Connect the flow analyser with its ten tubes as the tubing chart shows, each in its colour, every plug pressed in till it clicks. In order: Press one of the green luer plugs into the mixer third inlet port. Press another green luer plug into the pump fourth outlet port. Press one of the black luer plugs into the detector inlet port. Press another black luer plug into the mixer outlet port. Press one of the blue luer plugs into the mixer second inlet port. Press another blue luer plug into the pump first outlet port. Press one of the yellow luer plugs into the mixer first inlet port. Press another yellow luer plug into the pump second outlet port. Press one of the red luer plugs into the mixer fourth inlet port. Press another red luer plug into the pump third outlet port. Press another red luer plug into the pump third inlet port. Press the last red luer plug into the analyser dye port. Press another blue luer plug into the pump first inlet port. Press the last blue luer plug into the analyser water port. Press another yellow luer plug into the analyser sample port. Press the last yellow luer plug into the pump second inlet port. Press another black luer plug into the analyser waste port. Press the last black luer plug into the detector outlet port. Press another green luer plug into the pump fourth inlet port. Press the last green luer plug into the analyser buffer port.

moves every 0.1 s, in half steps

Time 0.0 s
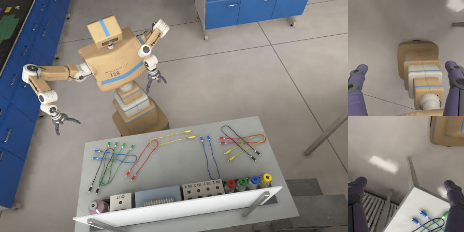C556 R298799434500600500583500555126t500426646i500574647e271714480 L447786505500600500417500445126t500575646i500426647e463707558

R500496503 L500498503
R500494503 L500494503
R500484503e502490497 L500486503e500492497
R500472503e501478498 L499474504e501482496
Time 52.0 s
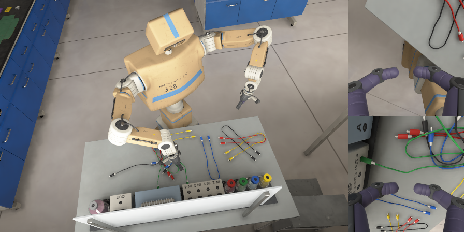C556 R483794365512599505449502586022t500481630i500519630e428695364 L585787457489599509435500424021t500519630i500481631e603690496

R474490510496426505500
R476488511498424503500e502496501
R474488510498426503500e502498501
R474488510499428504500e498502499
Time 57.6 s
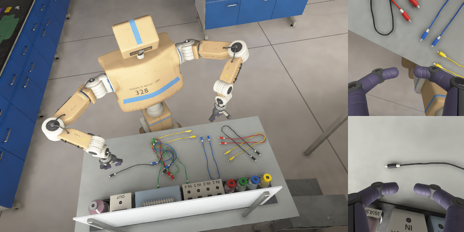C556 R387800364494600503597505523022t500481630i500519630e346704376 L543787434491599510424500435021t500519630i500481631e568690471

R484508500492574504500
R483508499492572504500
R483510499492572504500
R483510499492574504500
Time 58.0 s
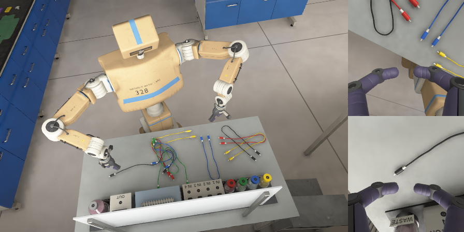C556 R383802364492600500595507469022t500481630i500519630e345707377 L543787434491599510424500435021t500519630i500481631e568690471

R483510499492572504500e498506499
R481512498489572504500e500504500
R483514499489572504500e500508500
R483518499488574503500e500512500
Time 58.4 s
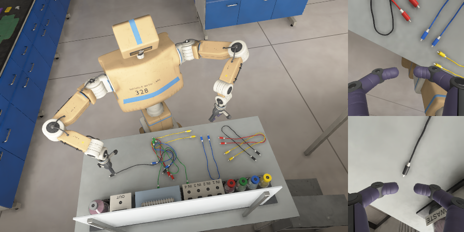C556 R379806363489599498564506424022t500481630i500519630e344708378 L543787434491599510424500435021t500519630i500481631e568690471

R481524498488572503500
R481528498489568501500
R484538500492546501500
R489546501494522501500
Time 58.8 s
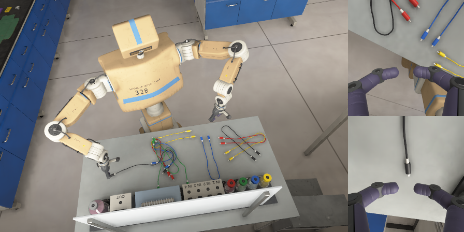C556 R376814362487599496528500404022t500481630i500519630e343713378 L543787434491599510424500435021t500519630i500481631e568690471

R494530501497506500500
R499508502
R500496503500500500500
R500496503
hold
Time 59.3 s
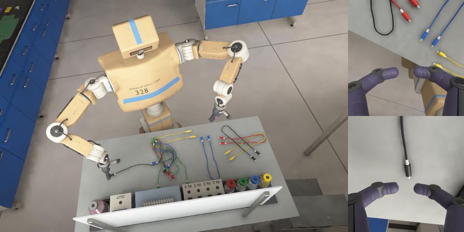C556 R375816362486599496526500403022t500481630i500519630e344715378 L543787434491599510424500435021t500519630i500481631e568689471

R502500501500498500500
R504512501500488500500
R508526503500478500500
R509532502498478499500
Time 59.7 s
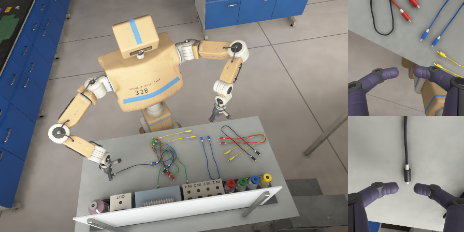C556 R376821362487599495536500407022t500481630i500519630e346716377 L543787434491599510424500435021t500519630i500481631e568690471

R507532501498482499500
R503528502500488500500
R503522502
R503520502e515508494
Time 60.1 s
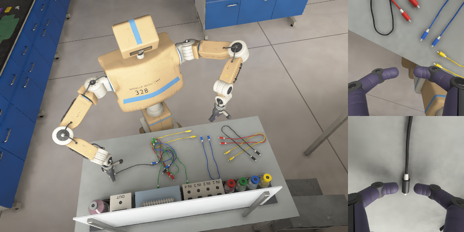C556 R377827361487599494543500410022t500481630i500519630e348720376 L543787434491599510424500435021t500519630i500481631e568690471

R500520503
hold
hold
hold
R502498501
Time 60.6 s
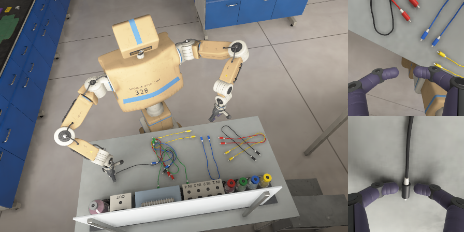C556 R377830362487599494543500410022t500481630i500519630e349721376 L543787434491599510424500435021t500519630i500481631e568689471

Rt500505500i500495500
hold
Ri500495500
Rt500503500i500495500
